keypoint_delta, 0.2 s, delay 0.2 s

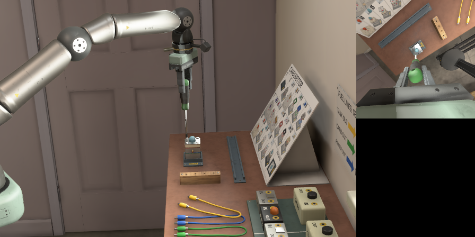R -7 591 1850, 0 100 0, -50 0 -87, 34. Base. Camera 845, -2 35 94, 100 5 0

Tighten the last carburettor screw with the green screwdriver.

R498503498520500461478500541 B500500500
